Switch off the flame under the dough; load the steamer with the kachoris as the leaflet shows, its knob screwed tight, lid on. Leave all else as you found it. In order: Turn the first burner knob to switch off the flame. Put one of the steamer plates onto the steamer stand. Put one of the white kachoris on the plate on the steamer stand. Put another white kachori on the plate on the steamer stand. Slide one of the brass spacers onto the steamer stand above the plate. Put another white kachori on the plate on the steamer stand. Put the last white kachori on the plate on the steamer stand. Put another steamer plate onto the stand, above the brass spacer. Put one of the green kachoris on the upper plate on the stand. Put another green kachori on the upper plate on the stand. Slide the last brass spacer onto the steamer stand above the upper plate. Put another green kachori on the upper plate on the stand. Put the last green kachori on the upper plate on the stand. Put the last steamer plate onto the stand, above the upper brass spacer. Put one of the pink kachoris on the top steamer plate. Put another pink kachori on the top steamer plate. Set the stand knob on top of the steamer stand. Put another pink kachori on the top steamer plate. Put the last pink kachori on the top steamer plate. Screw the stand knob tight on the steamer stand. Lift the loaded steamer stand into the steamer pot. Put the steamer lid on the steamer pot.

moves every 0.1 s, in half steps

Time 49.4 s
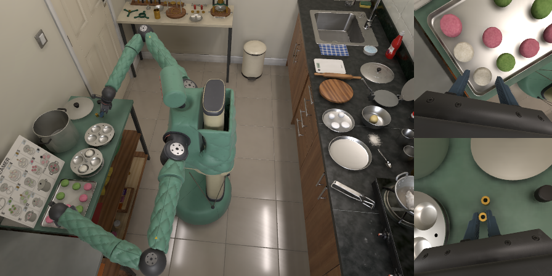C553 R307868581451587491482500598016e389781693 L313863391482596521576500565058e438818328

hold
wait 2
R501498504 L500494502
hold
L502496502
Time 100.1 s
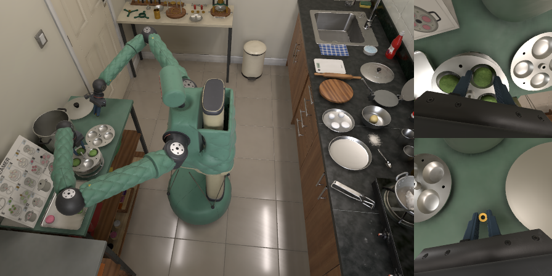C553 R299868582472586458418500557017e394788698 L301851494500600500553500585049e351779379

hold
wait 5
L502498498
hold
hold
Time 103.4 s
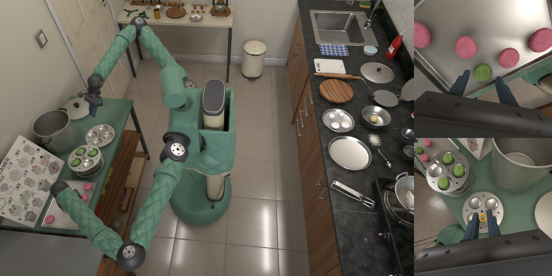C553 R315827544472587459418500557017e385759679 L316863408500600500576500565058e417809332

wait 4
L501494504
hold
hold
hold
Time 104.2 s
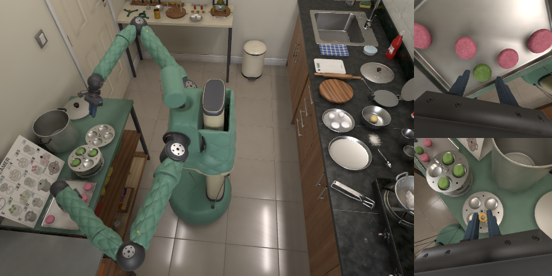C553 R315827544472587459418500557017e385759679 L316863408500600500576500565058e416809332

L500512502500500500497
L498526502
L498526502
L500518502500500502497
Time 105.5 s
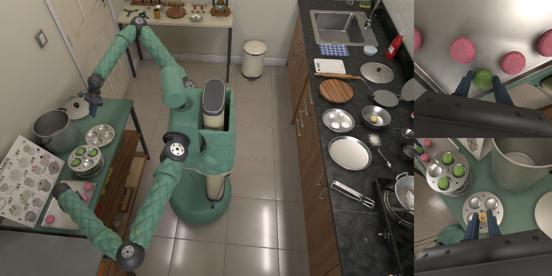C553 R315827544472587459418500557017e385759679 L315870408500600500576500565044e416810332

hold
hold
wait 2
L502454502e491486503
L502412502e491480503
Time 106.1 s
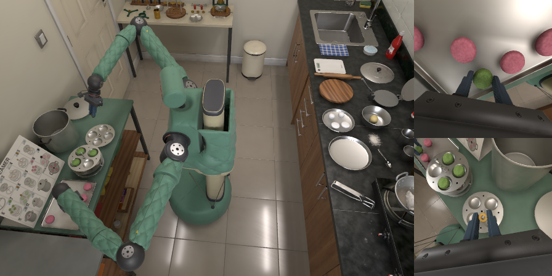C553 R315827544472587459418500557017e385759679 L315866408500600500576500565042e416809332

L503394507e489472504
L504402515500498500500
L503428543500494500500
L506456576500488500500
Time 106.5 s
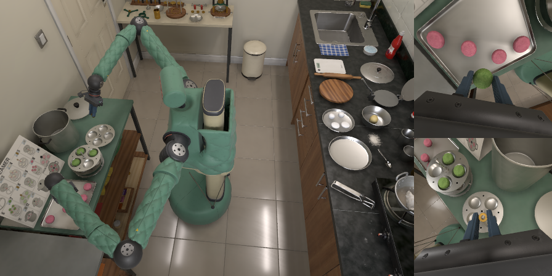C553 R315827544472587459418500557017e385759679 L315847412500600500575500566042e413804333

L507478596500486500500
L508492601500486500500
L508498601500486500500e427462535
L507498605500486500500e425456538
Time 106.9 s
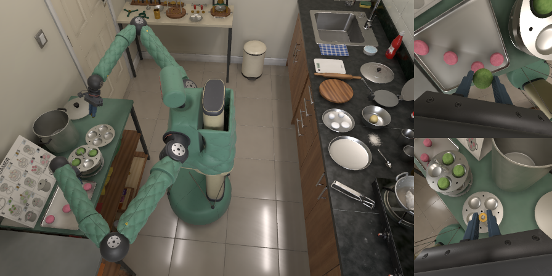C553 R315827544472587459418500557017e384759679 L316845431500600500568500573042e399797339

L508496603500486500500e422460544
L508496603500486500500e421462548
L508496603502486500500e423462552
L508498599502486500500e424468555
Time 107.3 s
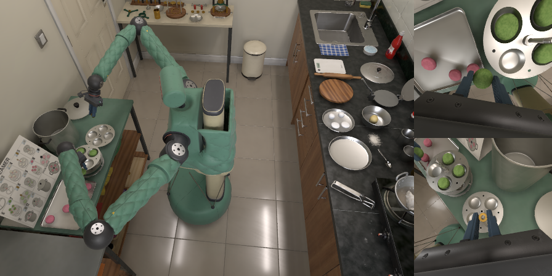C553 R315827544472587459418500557017e384759679 L317844456500600500559500581042e384787349

L508502588500488500500e428472555
L506508576500490500500e437478551
L504510547502494500500e460490532
L503512519502498500500
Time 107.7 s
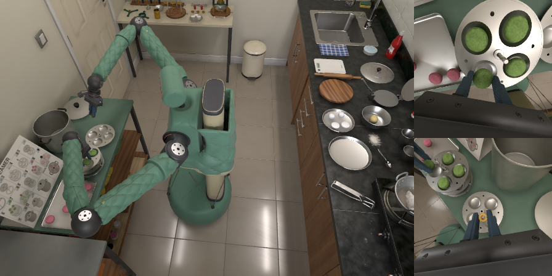C553 R315827544472587459418500557017e384759679 L318847471500600500553500585042e372782358

hold
hold
hold
hold
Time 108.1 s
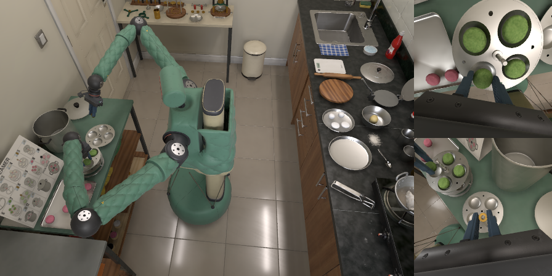C553 R315827544472587459418500557017e384759679 L318848472500600500553500585042e372783358

L502508500
L502518500
R502498500 L502516500
L502508502500500500516
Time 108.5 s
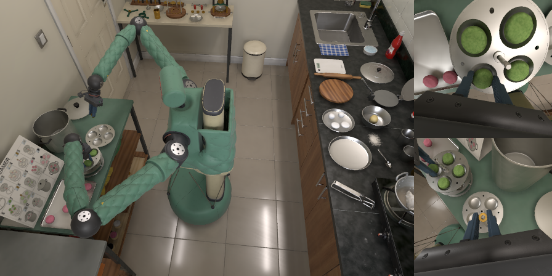C553 R315827544472587459418500557017e384759679 L318851472500600500553500585042e371784358

hold
hold
L502496500
hold
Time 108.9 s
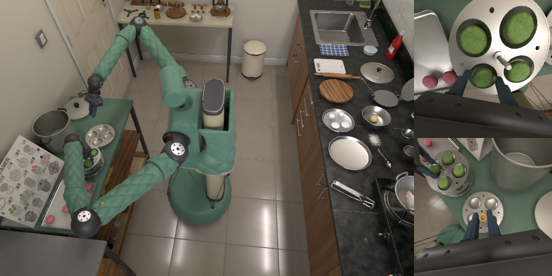C553 R315827544472587459418500557017e384759679 L318851472500600500553500585058e371785358

hold
hold
R497496455 L502470478500504500500
R494496410 L502446452500510500500
R492498387e423468402 L500460423500514500500e553512460
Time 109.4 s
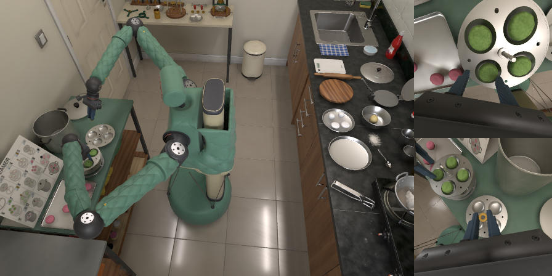C553 R314827535472587459418500557017e377756671 L318846467500600500555500583058e376785354

R492496385e427470399 L501486405500518500500e562526453
R494494390e432474398 L500496399500518500500e569536452
R493496393e437482401 L500496403500518500500e564538456
R491496395e440486397 L502496403498520500500e563538460
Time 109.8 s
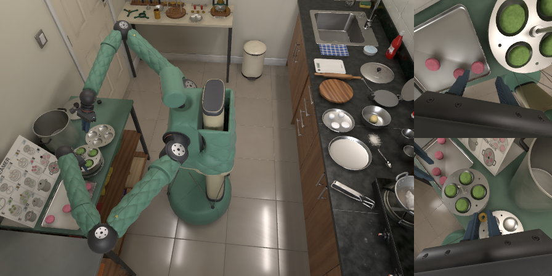C553 R312827510472587459418500557017e364748650 L318844445500600501566499575058e392792343

R493496395e444490396 L501498405498520502500e560538465
R495496396e448492394 L499512417498516502500e553536474
R494500402e454498399 L501528433500512500500e540532480
R495512428 L502544462500508500500
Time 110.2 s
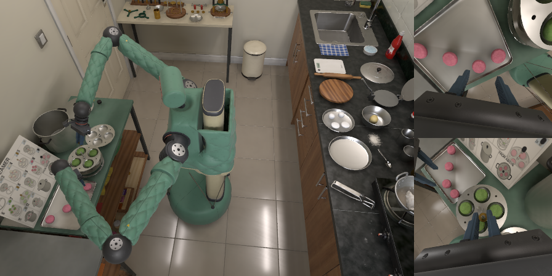C553 R310827487472587459418500557017e355745628 L318848427500600501575500566058e405800336

R498522463 L502554488
R500520490 L502554502
R502510500 L501546504
R504502503 L502534502
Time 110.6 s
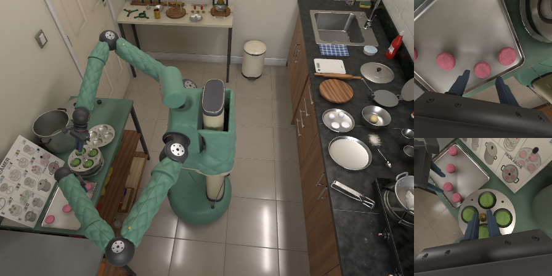C553 R309832482472587459418500557017e352746623 L317859425500600500576500565058e406803335

L504522501
hold
L502498500
hold
